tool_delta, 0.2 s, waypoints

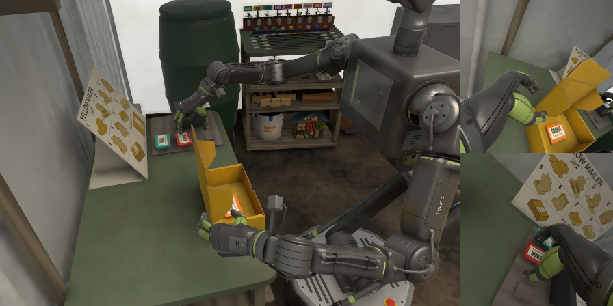R -158 633 1022, -4 100 -2, -96 -5 -27, 75, tips 15 2 124, 24 92 125, 6 92 125, -10 41 66, -22 39 60. L -43 586 544, -22 37 90, 97 0 23, 50, tips 15 -14 125, 24 -79 125, 7 -79 125, -10 -40 66, -21 -39 60. Base. Camera 1504, -2 59 81, 100 3 0

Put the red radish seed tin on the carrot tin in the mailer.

R455525537504500498501t500499500i500500500m500500500r500499499l500500500 L500500500500500500499t500500500i500500501m500500499r500500499l500500500 B500499500
